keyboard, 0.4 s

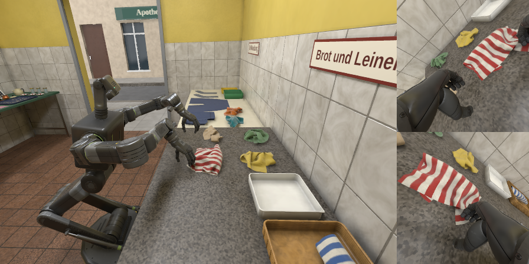R -90 573 899, -7 100 1, 97 7 -22, 56, tips 15 11 124, 21 82 125, 4 82 125, -12 83 122, -27 85 109. L -68 506 1151, 0 100 0, -97 0 24, 56, tips 15 -12 124, 21 -82 126, 4 -82 125, -12 -83 122, -28 -85 109. Base. Camera 604, -1 41 91, 100 3 0

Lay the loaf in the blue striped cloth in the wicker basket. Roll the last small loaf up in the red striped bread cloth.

R> f10 e1
